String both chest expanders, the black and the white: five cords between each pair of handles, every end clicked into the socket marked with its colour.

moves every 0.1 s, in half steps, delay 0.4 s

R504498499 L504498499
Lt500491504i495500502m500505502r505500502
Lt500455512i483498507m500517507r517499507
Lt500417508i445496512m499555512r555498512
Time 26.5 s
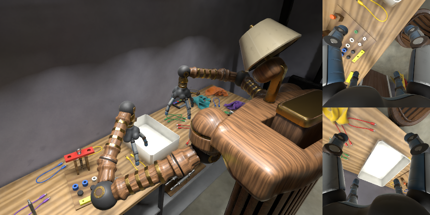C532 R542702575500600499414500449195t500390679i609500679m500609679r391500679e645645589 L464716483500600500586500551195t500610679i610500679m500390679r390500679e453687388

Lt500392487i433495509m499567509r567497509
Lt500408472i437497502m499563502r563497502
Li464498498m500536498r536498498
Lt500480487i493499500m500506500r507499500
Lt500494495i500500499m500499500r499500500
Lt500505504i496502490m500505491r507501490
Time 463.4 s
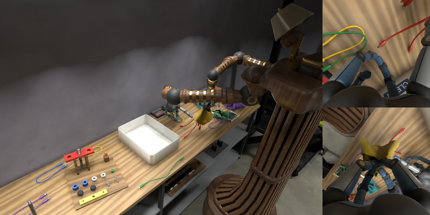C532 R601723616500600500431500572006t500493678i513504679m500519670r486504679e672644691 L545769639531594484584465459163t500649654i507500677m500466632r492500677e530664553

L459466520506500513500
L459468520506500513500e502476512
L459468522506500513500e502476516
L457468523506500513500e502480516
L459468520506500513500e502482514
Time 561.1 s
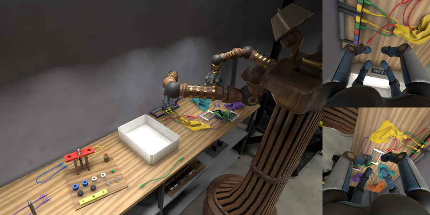C532 R611700641502600503459498591044t500468678i531500679m500531678r468500679e693633702 L532742651500600500596500528048t500534679i534500679m500466679r466500679e527650549

R568444565e598442508
R573452568e600450503 L504498499
R570454564e587478503
R565460559e579488500
R551470547e568468492
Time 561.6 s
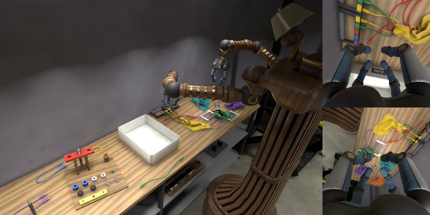C532 R624677654499600500459500591044t500468678i531500679m500531678r468500679e713623707 L532742651500600500596500528048t500534679i534500679m500466679r466500679e527650549

R535480531e547464489
R518488515e521480493
R507496505
hold
hold
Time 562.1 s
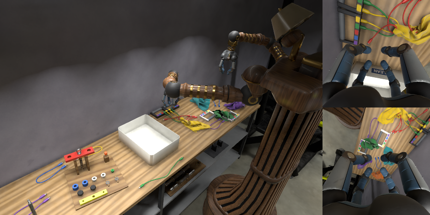C532 R642666671499600500459500591044t500468678i531500679m500531678r468500679e739613707 L532742652500600500596500528048t500534679i534500679m500466679r466500679e527650549

hold
Lt500497500i500500501m500500501r500500501
Lt500483500i499498504m499501505r501499505
Lt500459493i497497506m499502508r502498508
Lt500446483i497495508m499500509r502497508
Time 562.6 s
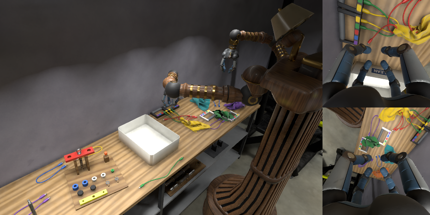C532 R644664673500600500459500591044t500468678i531500679m500531678r468500679e742610705 L532742652500600500596500528048t500534679i534500679m500466679r466500679e527650549

Lt500458483m499503506r502498506
Lt500478487i499498503r498499503
Lt500493495m500504500r502499501
Lt500499499i498500500m500499500r504500499
Lt500503502i487502489m500511490r516501488
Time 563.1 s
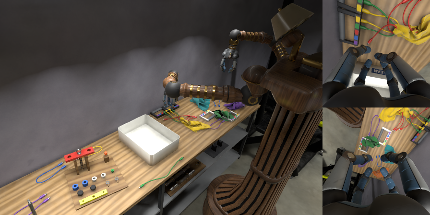C532 R644664673500600500459500591044t500468678i531500679m500531678r468500679e742610705 L532742651500600500596500528011t500496674i533497686m500465687r466498687e527650549

Lt500509506i494503471m501507470r507502471
Lt500522514i504504452m501500450r496503452
Li513503459m501495454r487502459
Lt500519513m501500464r488501476
Lt500508504i507501492m500496487r493500492
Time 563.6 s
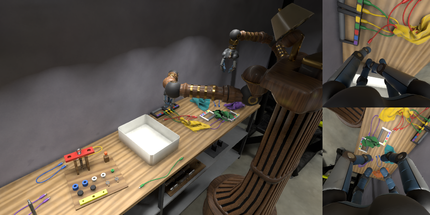C532 R644664673500600500459500591044t500468678i531500679m500531678r468500679e742610705 L532742651500600500596500528000t500476664i528495687m499468689r472497687e527650549

Lt500504502i505500496m500497495r495500496
Li503500496r497500496
Lt500514505i493500502r507500502
Lt500514505i493500503m500500499r506500503
Lt500514505i506500507r493500507
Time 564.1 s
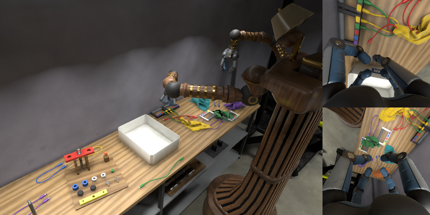C532 R644664673500600500459500591044t500468678i531500679m500531678r468500679e742610705 L532742651500600500596500528011t500497677i532500637m500467635r469500637e527650549

Lt500511502i510500508r490500508
Lt500520505i510500508r490500508
Lt500525505i507500506r494500506
Lt500529505i505500506r495500506
Lt500529503i505500505r495500505
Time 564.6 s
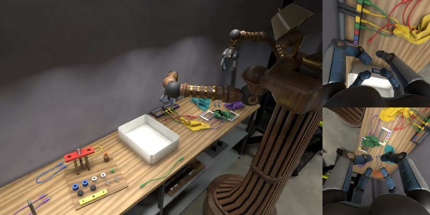C532 R644664673500600500459500591044t500468678i531500679m500531678r468500679e742610705 L532742651500600500596500528028t500513683i530500638m500466632r470500638e527650549

Lt500529501i504500505r496500505
Lt500528499i504500505r496500505
Lt500527497i503500505r497500505
Lt500526495i503500505r497500505
Lt500527493i503500505r497500505
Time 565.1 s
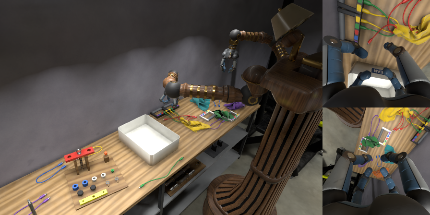C532 R644664673500600500459500591044t500468678i531500679m500531678r468500679e742610705 L532742651500600500596500528064t500550690i543500649m500466632r457500649e527650549

L500502498t500530490i504500504r496500504
L496512499t500529489i504500504r496500504
L490526499t500528486i504500504r496500504
L484544498t500524485i504500504r496500504
L474562500t500520486i504500504r496500504e508536511
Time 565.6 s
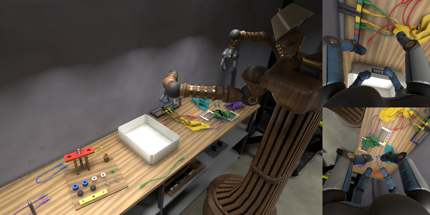C532 R644664673500600500459500591044t500468678i531500679m500531678r468500679e742610705 L532742651500600500596500528108t500594686i548500657m500466632r452500657e527650549

L468576501t500518485i504500504r496500504e509540519
L467578499t500512490i504500504r496500504e511544517
L471568498i504500504r496500504e511542517
L480548499i505500504r495500504
L488530500502500502500i505500503r495500503
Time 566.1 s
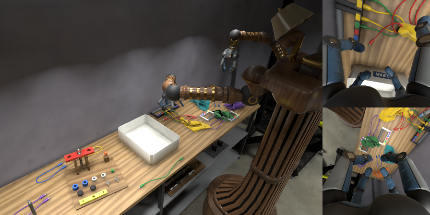C532 R644664673500600500459500591044t500468678i531500679m500531678r468500679e742610705 L528752652500600500596500528151t500636665i554500663m500466632r446500663e528656550

L494514499i505500503r495500503
Li505500503r495500503
Li505500503r495500503
Li505500503r495500503
Li505500503r494500503
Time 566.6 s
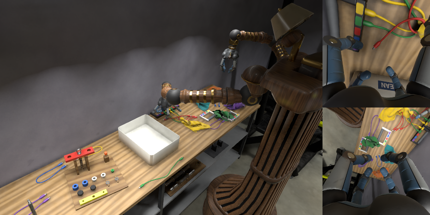C532 R644664673500600500459500591044t500468678i531500679m500531678r468500679e742610705 L520769652500600500596500528163t500648655i562500670m500466632r438500670e530665553

Li505500502r494500502
Li506500502r494500502
Li506500502r494501502
Li506500502r495501502
Li505500502r495500502
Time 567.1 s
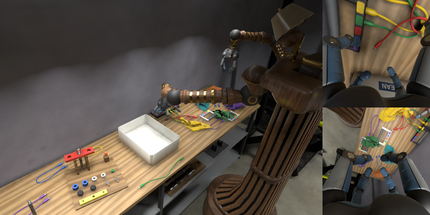C532 R644664673500600500459500591044t500468678i531500679m500531678r468500679e742610705 L520769652500600500596500528163t500649655i570500674m500466632r430500674e530665553

Li506500502r495500502
Li488500502r513500502
Lt500499500i493500504r507500504
Li493500504r507500504
Li493500503r507500503
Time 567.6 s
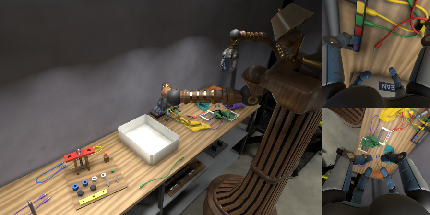C532 R644664673500600500459500591044t500468678i531500679m500531678r468500679e742610705 L520769652500600500596500528163t500648655i579500677m500466632r420500678e530665553

Lt500502499i493500503r507500503
Lt500503498i492500503r509500502
Li491500502r509500502
Lt500499500i488500501r512500501
Li487500500r512500500
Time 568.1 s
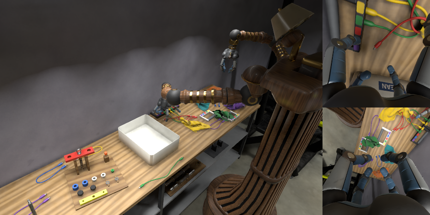C532 R644664673500600500459500591044t500468678i531500679m500531678r468500679e742610705 L520769652500600500596500528160t500646657i570500682m500466632r430500683e530665553

Lt500500499i487500500r513500500
Lt500502499i487500499r513500499
Li487500499r513500499
Li486500498r513500498
Lt500499501i485500497r515500497
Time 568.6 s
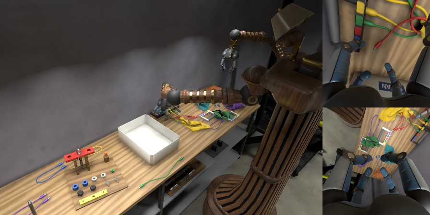C532 R644664673500600500459500591044t500468678i531500679m500531678r468500679e742610705 L520769652500600500596500528161t500646656i555500685m500466632r445500685e530665553

Li487500497r513500498
Li487500497r512500498
Li488500497r512500497
Lt500500499i491500498
Lr506500498
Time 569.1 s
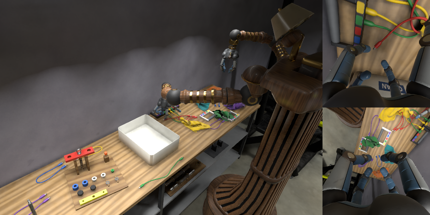C532 R644664673500600500459500591044t500468678i531500679m500531678r468500679e742610705 L520769652500600500596500528163t500649655i534500682m500466632r466500682e530665553

hold
Lt500501499
hold
hold
L507508503t500501499
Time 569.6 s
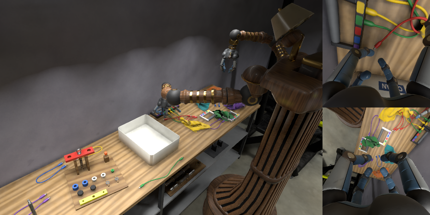C532 R644664673500600500459500591044t500468678i531500679m500531678r468500679e742610705 L520769652500600500596500528161t500646656i520500679m500466632r480500679e530665553

L513520508
L520532513
L520536515500498500500
L514536510
L507532503e511518519
L504524499e509512517
L504518499
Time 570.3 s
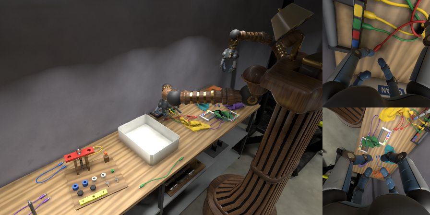C532 R644664673500600500459500591044t500468678i531500679m500531678r468500679e742610705 L522774654500600500596500528162t500647655i520500679m500466632r480500679e531668555

L502510498
L502506498i500501500
Li501501500
Li501501501r499500501
hold
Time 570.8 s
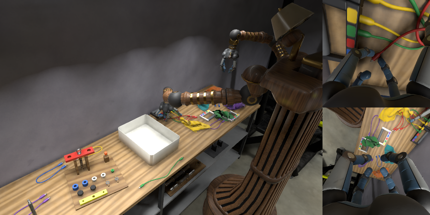C532 R644664673500600500459500591044t500468678i531500679m500531678r468500679e742610705 L524782655500600500596500529162t500647655i519500679m500466632r480500679e533673558

L502504498i502502502r498499502
hold
hold
L502504498i492500499r508500499
hold
Li493500499
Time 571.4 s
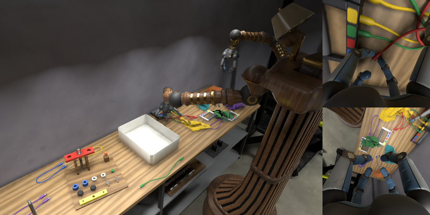C532 R644664673500600500459500591044t500468678i531500679m500531678r468500679e742610706 L524782655500600500596500529162t500647655i519500679m500466632r481500679e534673558

Li499500501r501500501
Li501500501r500500501
Li502500501r499500501
Lr498500501
Li503500502r497500502
Li504500502r496500502
Li505500503r495500503
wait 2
L501502496
L501496496
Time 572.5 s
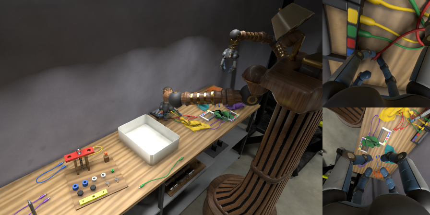C532 R644664673500600500459500591044t500468678i531500679m500531678r468500679e742610706 L524782656500600500596500529162t500647655i515500680m500466632r485500680e533673558

L502488498i502500501r499500501
L502482498i497500500r504500499
L502480498i498500500r503500499
L502484500r502500500
L502490500
hold
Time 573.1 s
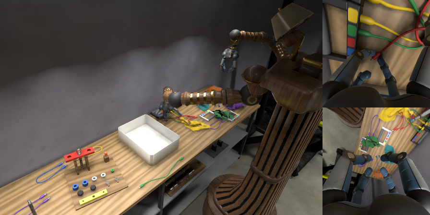C532 R644664674500600500459500591044t500468678i531500679m500531678r468500679e742610706 L524781655500600500596500529162t500647655i519500682m500466632r482500682e533672558

hold
hold
hold
L502498498
hold
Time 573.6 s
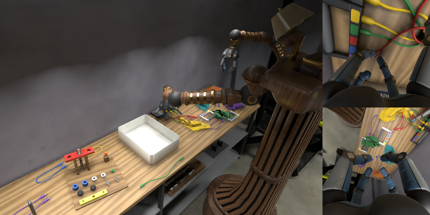C532 R644664673500600500459500591044t500468678i531500679m500531678r468500679e742610705 L524778655500600500596500529162t500647655i516500682m500466632r485500682e533671557

hold
Li489500494r510500494
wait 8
Li508500501r492500501
hold
Li508500501r492500501
Li507500501r493500501
Lr495500501
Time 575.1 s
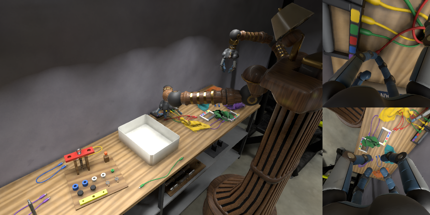C532 R644664673500600500459500591044t500468678i531500679m500531678r468500679e742610705 L524778655500600500596500529162t500647655i509500678m500466632r492500677e533671557

hold
hold
hold
hold
L502492498
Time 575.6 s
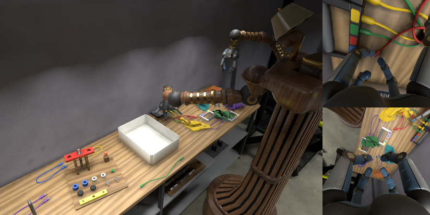C532 R644664673500600500459500591044t500468678i531500679m500531678r468500679e742610705 L524778655500600500596500529162t500647655i519500679m500466632r481500679e533671557

L502482498
L502470498e497484505
L502464500e495476509
L502470500e497482508
L502478498e501496504
L502488498
hold
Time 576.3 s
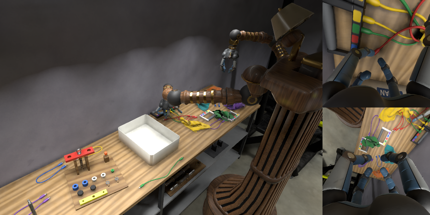C532 R644664673500600500459500591044t500468678i531500679m500531678r468500679e742610705 L524773655500600500596500529162t500647655i520500679m500466632r481500679e532669556

hold
hold
hold
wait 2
L502508500
L502518500500498502500
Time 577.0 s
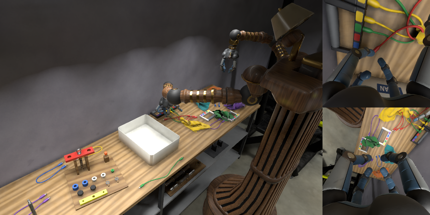C532 R644664673500600500459500591044t500468678i531500679m500531678r468500679e742610705 L524770655500600500596500529162t500647655i520500679m500466632r481500679e531666556

L504530499
L502536502500498500500
L502536500500498500500
L504528499e508514515
L502520498
L502514500
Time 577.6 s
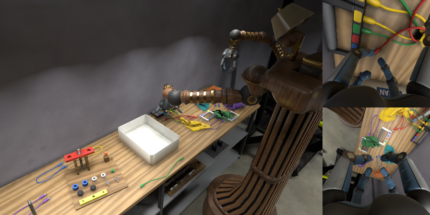C532 R644664673500600500459500591044t500468678i531500679m500531678r468500679e742610705 L524775655500600500595500530162t500647655i520500679m500466632r481500679e532668556

L502508498
L502502498
hold
Li500499501r499499501
Li492499499r508499499
